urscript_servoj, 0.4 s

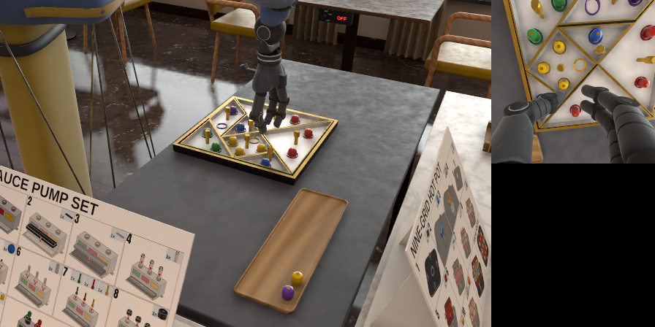R joints 87 51 -113 119 -65 -14 96, 605 -270 98, 3 5 -100, 52 85 6, 27, tips 0 -26 177, 15 24 178, -15 24 179. Torso joints 829. Base. Camera 589 -1496 737, -3 85 -53, 100 5 2
servoj([1.5144, 0.8946, -1.9727, 2.0722, -1.1354, -0.2492, 1.6737])
rq_move(209)
set_thumb([0.000, -0.026, 0.177])
set_index([0.015, 0.024, 0.178])
set_middle([-0.015, 0.024, 0.179])
set_torso([0.829])
set_base([0.000, 0.000, 0.0000])

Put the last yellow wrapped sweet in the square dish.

servoj([1.5403, 1.0755, -1.9927, 1.9959, -1.1076, -0.1991, 1.6133])
set_base([0.000, 0.000, -0.0001])
